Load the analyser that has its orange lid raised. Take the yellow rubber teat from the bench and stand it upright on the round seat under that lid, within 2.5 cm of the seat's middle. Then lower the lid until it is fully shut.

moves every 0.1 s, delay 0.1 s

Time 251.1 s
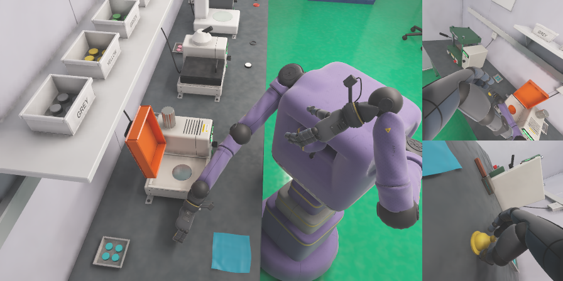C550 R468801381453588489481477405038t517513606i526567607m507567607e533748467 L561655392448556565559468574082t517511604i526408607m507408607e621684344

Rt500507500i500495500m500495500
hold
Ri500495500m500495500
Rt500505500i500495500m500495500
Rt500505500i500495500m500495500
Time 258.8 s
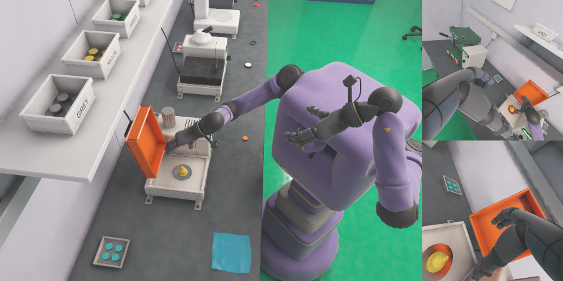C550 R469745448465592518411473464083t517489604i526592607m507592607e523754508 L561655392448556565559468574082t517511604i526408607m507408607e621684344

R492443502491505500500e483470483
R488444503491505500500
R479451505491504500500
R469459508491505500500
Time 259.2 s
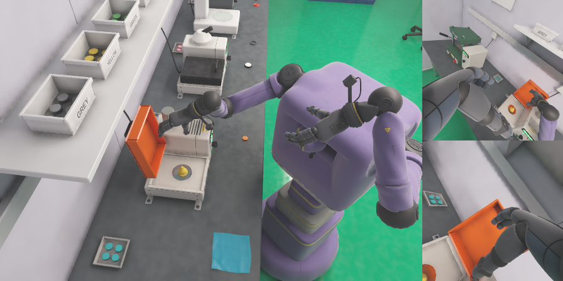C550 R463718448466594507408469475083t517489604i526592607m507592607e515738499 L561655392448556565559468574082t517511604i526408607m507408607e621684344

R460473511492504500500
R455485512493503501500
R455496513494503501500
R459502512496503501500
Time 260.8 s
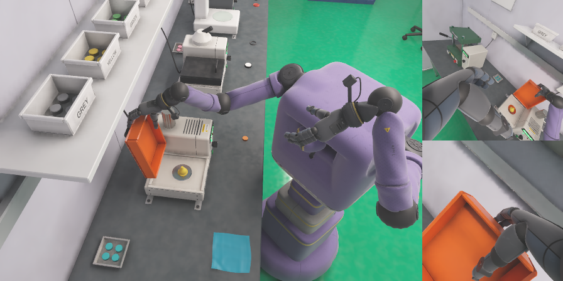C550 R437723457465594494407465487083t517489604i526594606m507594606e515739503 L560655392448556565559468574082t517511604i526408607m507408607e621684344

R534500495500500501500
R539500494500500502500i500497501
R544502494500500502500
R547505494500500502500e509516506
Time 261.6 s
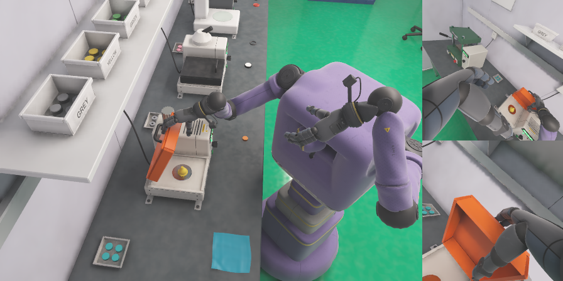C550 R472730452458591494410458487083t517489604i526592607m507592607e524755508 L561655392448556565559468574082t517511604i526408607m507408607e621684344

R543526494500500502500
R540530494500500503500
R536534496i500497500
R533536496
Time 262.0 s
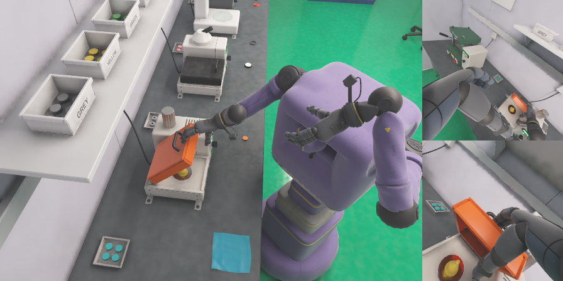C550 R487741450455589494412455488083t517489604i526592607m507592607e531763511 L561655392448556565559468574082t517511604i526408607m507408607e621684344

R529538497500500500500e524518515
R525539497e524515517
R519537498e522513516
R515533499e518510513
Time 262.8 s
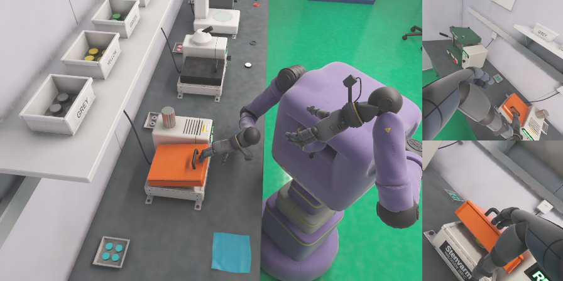C550 R502770448455589494412454487083t517489604i526591606m507591606e549774522 L561655392448556565559468574082t517511604i526408607m507408607e621684344

R503513500
R502512500
R502510500
R502509501
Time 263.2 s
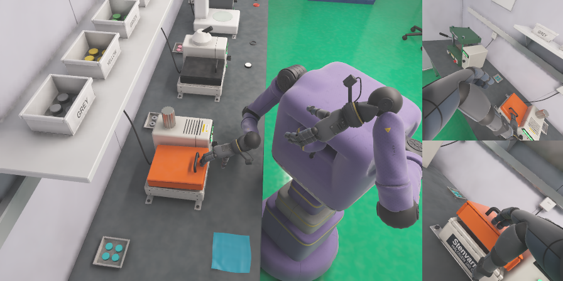C550 R503776447455589494412454487083t517489604i526592607m507592607e552776524 L561655392448556565559468574082t517511604i526408607m507408607e621684344

R502509501
R501507501
R500503500
Ri500499500
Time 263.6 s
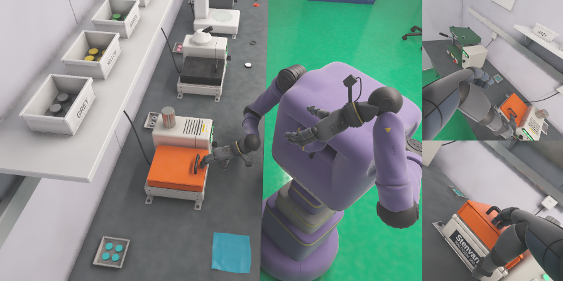C550 R503779447455589494412454487083t517489604i526593606m507593606e554776526 L561655392448556565559468574082t517511604i526408607m507408607e621684344

Rm500499500
hold
R501499501m500498501
R501493501
R502484501500499498500i500498501
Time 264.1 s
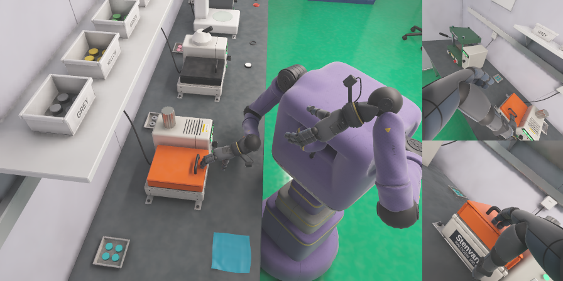C550 R503778448455589494412454487083t517489604i526592606m507592606e554776525 L561655392448556565559468574082t517511604i526408607m507408607e621684344

R504473500i500499500m500499500e489497491
R507467499e487497486
R509466499i500501500m500501500e489498482
R510468499e491498481
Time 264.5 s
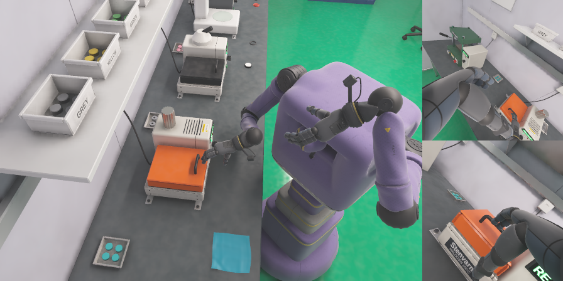C550 R506766447456590493411456487083t517489604i526591607m507591607e549775520 L561655392448556565559468574082t517511604i526408607m507408607e621684344

R509475499e492498484
R507483499
R504491500
hold
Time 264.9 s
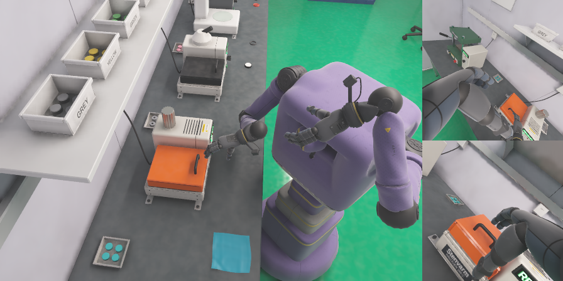C550 R508759447456590493411456487083t517489604i526592607m507592607e547775515 L561655392448556565559468574082t517511604i526408607m507408607e621684344

hold
hold
hold
hold
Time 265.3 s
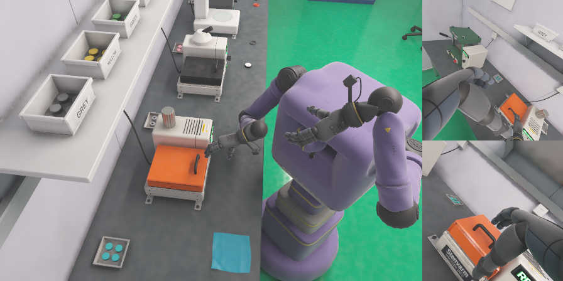C550 R508759447456590493411456487083t517489604i526592607m507592607e547775515 L561655392448556565559468574082t517511604i526408607m507408607e621684344

hold
hold
hold
hold
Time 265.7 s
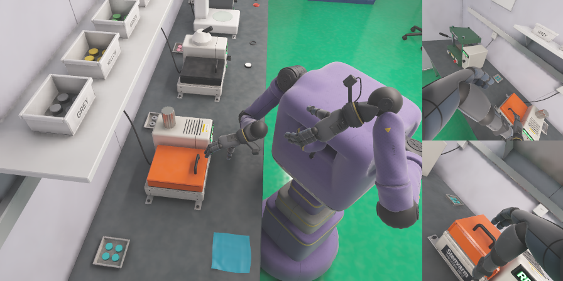C550 R508759447456590493411456487083t517489604i526592607m507592607e547775515 L561655392448556565559468574082t517511604i526408607m507408607e621684344

done
